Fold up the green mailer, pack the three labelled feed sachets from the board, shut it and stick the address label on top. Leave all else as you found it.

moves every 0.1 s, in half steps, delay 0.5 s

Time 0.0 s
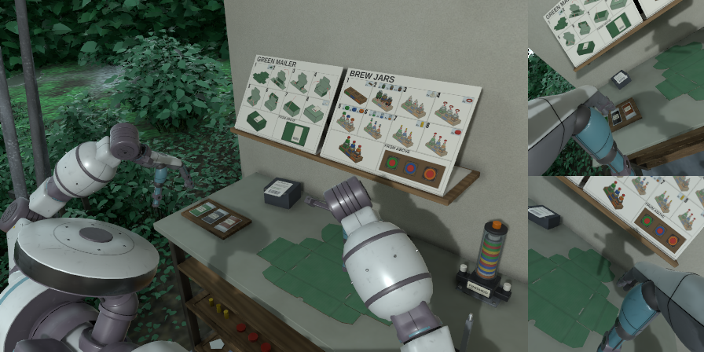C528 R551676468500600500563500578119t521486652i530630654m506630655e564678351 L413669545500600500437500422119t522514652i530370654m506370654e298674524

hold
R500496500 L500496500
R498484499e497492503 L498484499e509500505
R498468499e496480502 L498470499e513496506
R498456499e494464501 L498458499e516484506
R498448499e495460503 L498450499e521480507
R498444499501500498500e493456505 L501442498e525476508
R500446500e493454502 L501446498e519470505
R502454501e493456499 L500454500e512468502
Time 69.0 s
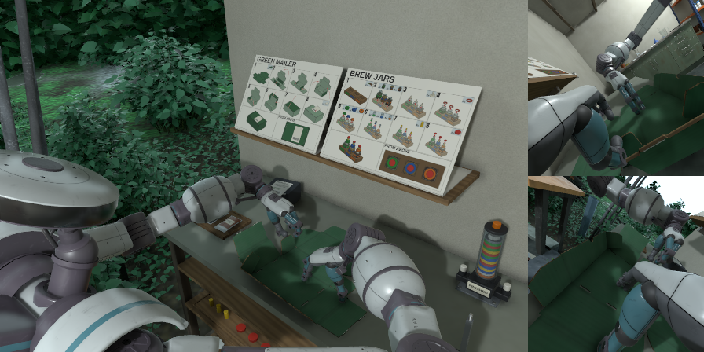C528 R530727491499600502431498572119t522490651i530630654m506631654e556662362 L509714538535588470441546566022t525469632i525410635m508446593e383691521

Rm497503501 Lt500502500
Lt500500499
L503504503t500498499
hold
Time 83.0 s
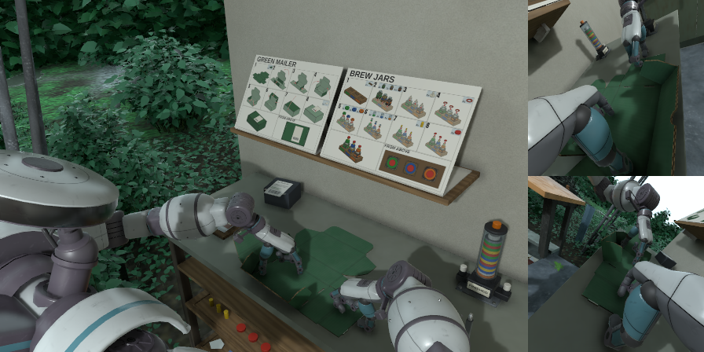C528 R546732462492599509434488574026t524526633i525590635m508554593e555662332 L498727511500600500400500507066t522501654i521382655m508446591e361688525

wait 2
R495512509
R490510515
R485510519t501499502
R485508519502500501500
R489510514
hold
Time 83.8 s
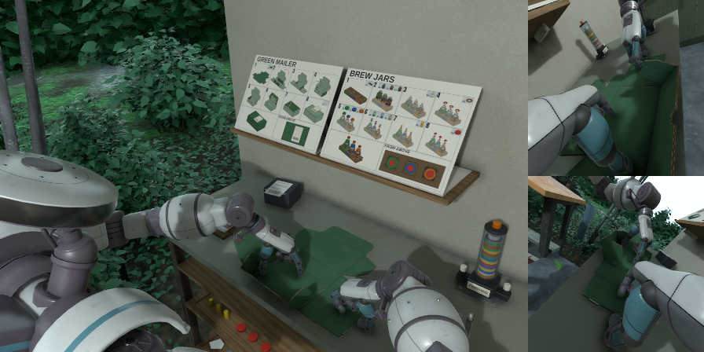C528 R546732462493599508434489574025t524527633i525590635m508554593e555662332 L498727511500600501400500507066t521501654i521382654m508446591e361688525

Rt501503499
hold
Rt502504499
R495510509t502505499
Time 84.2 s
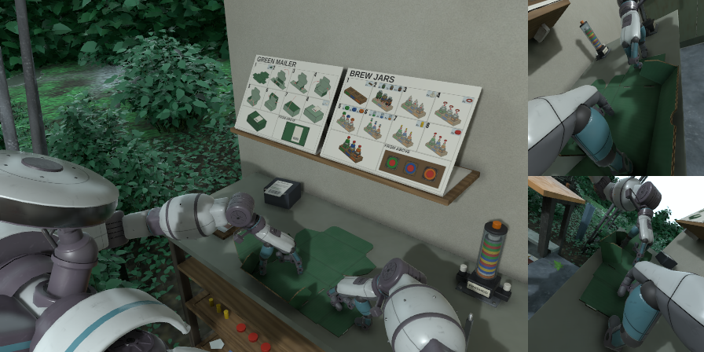C528 R544731464493599508434489574028t524524635i525590635m508554593e555662334 L498727511500600501400500507067t521501654i521382655m508446591e361688525

R498506506t502505498
R498502506t502506498
R496498507
R495494509t502506498
R495492509t502507497
R494490511
R494490511e503488505
R491492511t501507497e503490505
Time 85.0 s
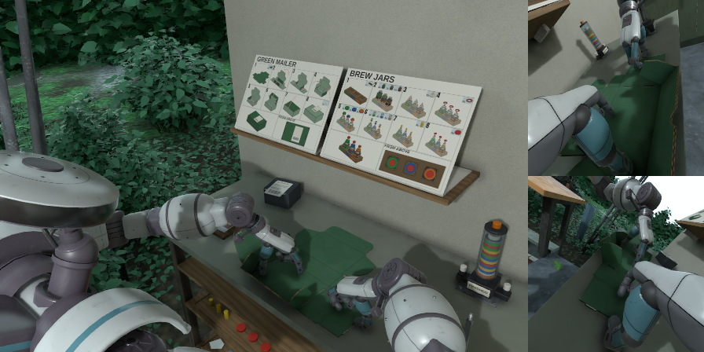C528 R544731464493599508434489574028t524524634i525590635m508554593e555662334 L498727511500600501400500507067t521501654i521382655m508446591e361688525

R490492512t501508497
R490494512t501508497
R491492514
R491494514t501508497
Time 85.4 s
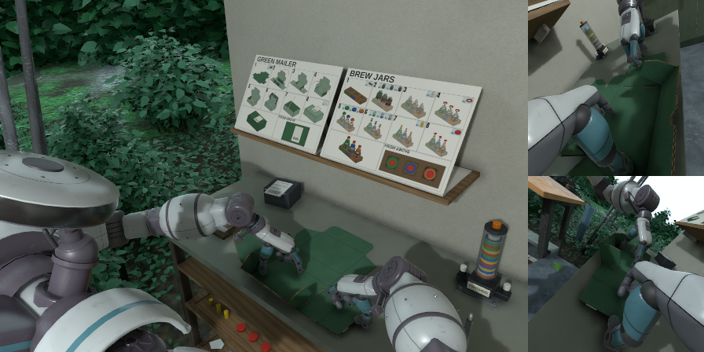C528 R544729464493599509434488574028t524524634i525590635m508554593e555662333 L498727511500600501400500507067t521501654i521383655m508446591e361688525

R490494515t501508497
R489496514t501508497
R487496515t501508497
R487498515
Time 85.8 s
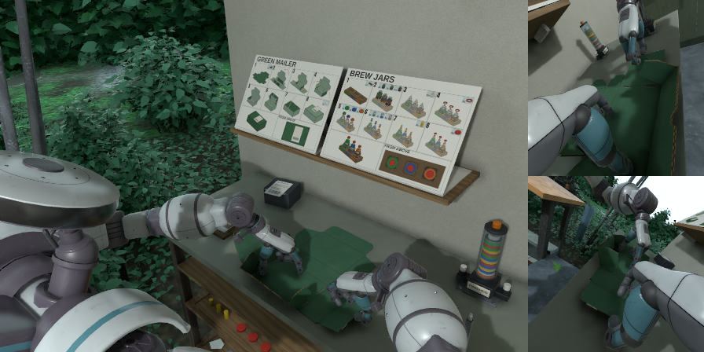C528 R544727464493599509434489574028t524524634i525590635m508554593e556660333 L498727511500600501400500507067t521502654i521383655m508446591e361688525

R489498517t501508498
R488498518
R486498520
R481494523t501506500
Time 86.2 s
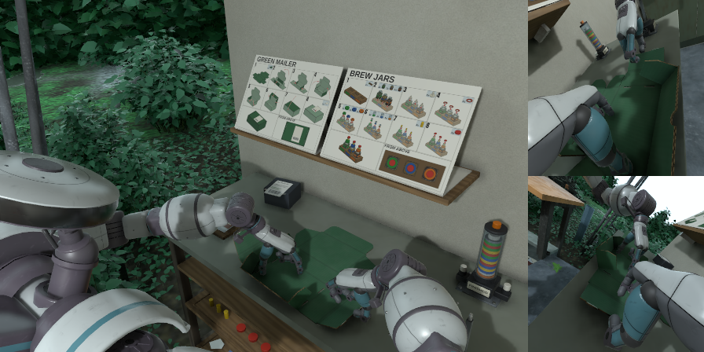C528 R543724465493599509434489574026t524525633i525590635m508554593e556659333 L498727511500600501400500507067t521501654i521383655m508446591e361688525

R478492526
R477492531t502504502
R477496531
R477498531t502503503
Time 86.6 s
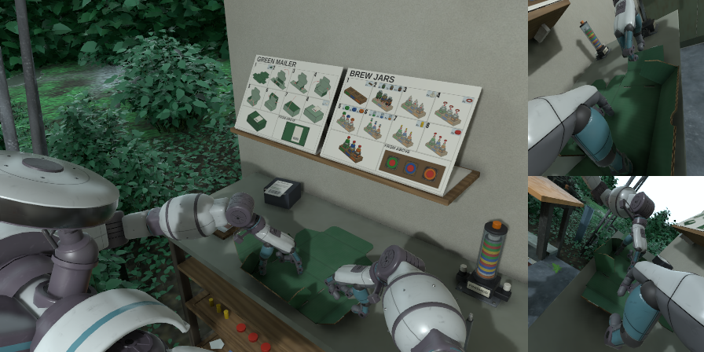C528 R542722466493599509434489574025t524527631i525590635m508554593e556659334 L498727511500600501400500507067t521501654i521383655m508446591e361688525

R481504526t502501503
R508520494t502499503e499500492
R539538459e495500462
R550554446t502496503e493506452
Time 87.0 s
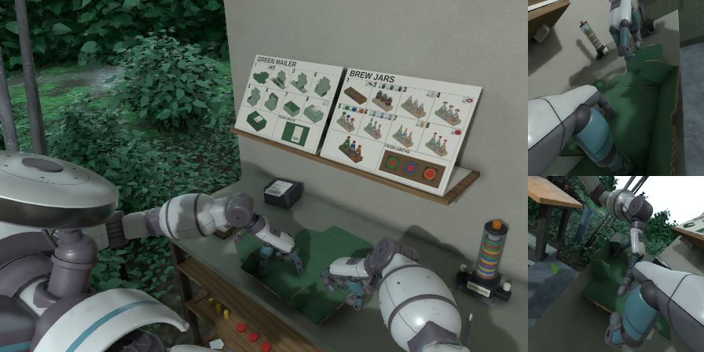C528 R539717470493599509434489574023t524529631i525590635m508554593e557658338 L498727511500600501400500507067t521501654i521382654m508446591e361688525

R539560459t502496503
R524560481t501497502
R512554495t499498500
R506538499t498499499
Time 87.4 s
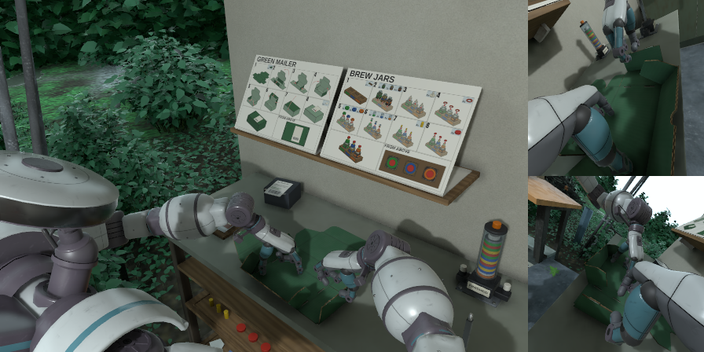C528 R537716472493599509433489574020t524532632i525590635m508554593e557658339 L498727511500600500400500507067t521501654i521382654m508446591e361688525

R504518501t499500498
Rt499500499
hold
hold
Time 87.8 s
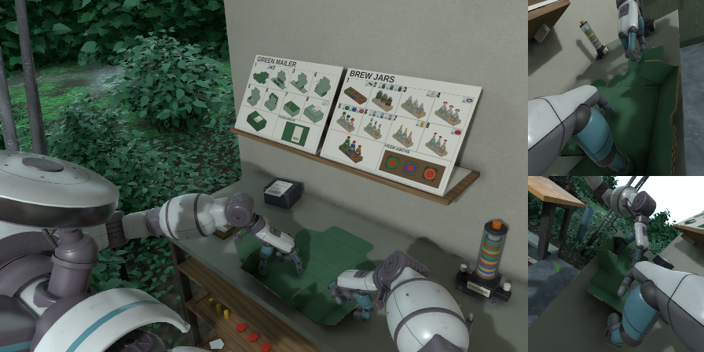C528 R544726463492599509434488574025t526527635i525590635m508554593e556660332 L498727511500600501400500507067t521501654i521382655m508446591e361688525

hold
R493506515
R483506527i499499499
R475500536
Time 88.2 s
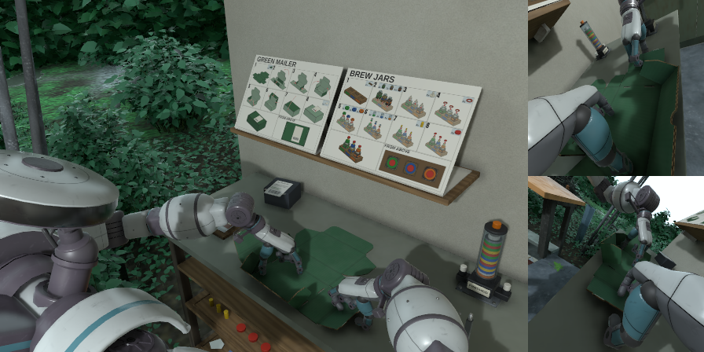C528 R545730463492599509434488574026t524526634i525591635m508554593e555661332 L498727511500600500400500507067t521501654i521382655m508446591e361688525

R475490536e505492528
R478480533e505488522
R479472529i500501501
R482464524
R485456521
R488450521502500504500
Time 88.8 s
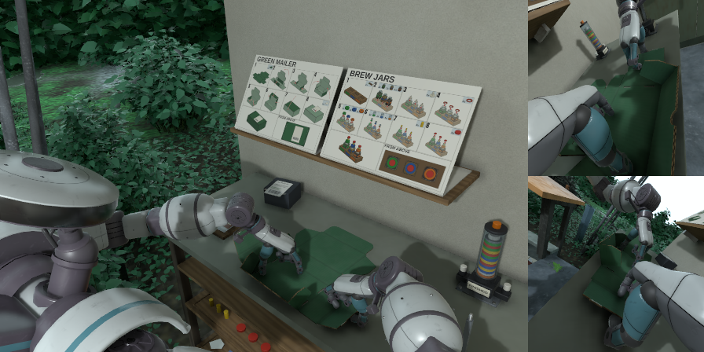C528 R541730467492599509434488574025t524526634i525590635m508554593e555662335 L498727511500600500400500507067t521501654i521382655m508446591e361688525

R485448524505500504500t500500499
R481454529508500506500e503492513
R476458535508500509500e503492515
R473462540510500510500
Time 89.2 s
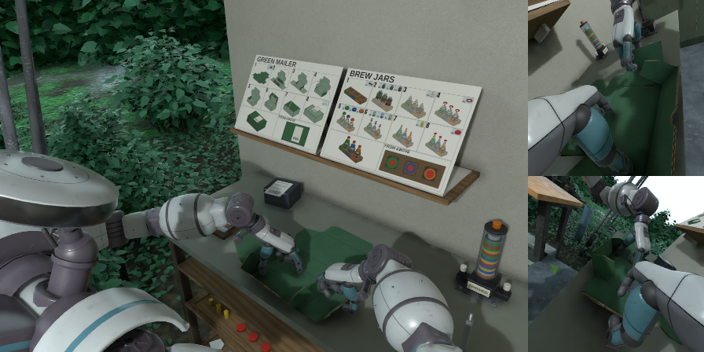C528 R536723472492599509434488574026t524526634i525591635m508554593e556660340 L498727511500600500400500507067t521501654i521382655m508446591e361688525

R470466543510500510500
R466476544510500510500
R466482547511500509500
R464488550511500509500e498514527
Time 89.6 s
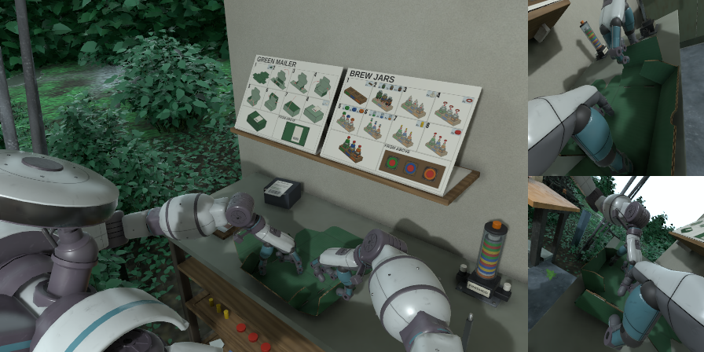C528 R532713476490599512434484573026t524526633i525591636m508554593e557658342 L498727511500600501400500507067t521501654i521382655m508446591e361688525

R465494549512500510500e497514529
R462502549511500512500
R470506545510500510500
R513512519500500500500
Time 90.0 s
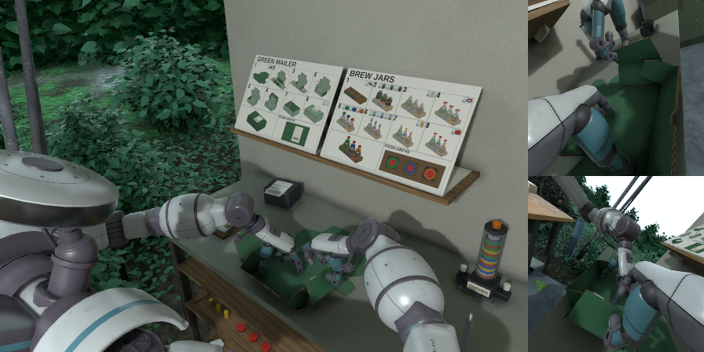C528 R525705484483597519435475572026t524526633i525591636m508554593e557659346 L498727511500600501400500507067t521501654i521382655m508446591e361688525

R562512494492500491500
R591518490486500489500e505478504
R594526502486500489500e504482524
R593532517485500487500t501501501e502484538
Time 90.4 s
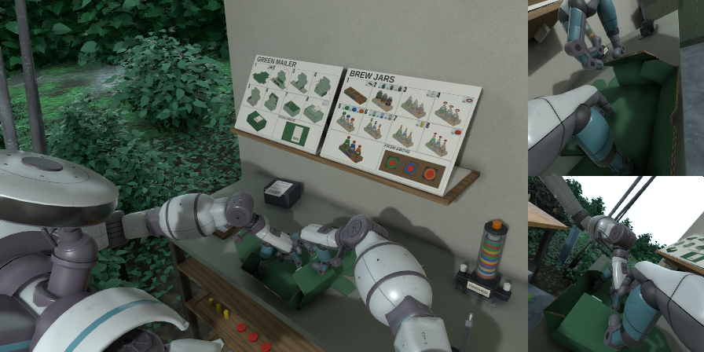C528 R516703495476593527438464569026t524526633i525591636m508554593e556664354 L498727511500600501400500507067t521501654i521382655m508446591e361688525

R589538521485500487500e500488544
R571552512486500489500
R555572496488502490500t499500500
R541586485491500492500
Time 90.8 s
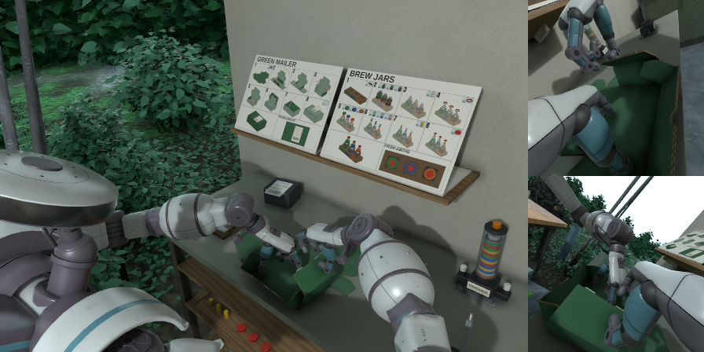C528 R525704495480595523436469571026t524526633i525591636m508554593e556662355 L498727511500600501400500507067t521501654i521382654m508446591e361688525

R535586482494500495500e495522496
R522574489497500495500e496520499
R510554498e497514500
R503538503e497508500
